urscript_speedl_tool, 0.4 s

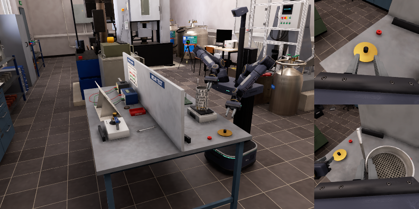R 402 584 1836, -41 58 -70, -86 1 51, 6. L 527 733 1617, -45 57 -69, -83 0 55, 35. Base. Camera 848, -1 36 93, 100 4 0

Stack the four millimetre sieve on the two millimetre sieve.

speedl(in_tool([-0.004, 0.000, 0.002, 0.00, -0.01, 0.00]), a=5) # right
rq_move(213) # right
speedl(in_tool([0.000, 0.000, 0.000, 0.00, 0.00, 0.00]), a=5) # left
rq_move(175) # left
set_base([0.000, 0.000, 0.000])
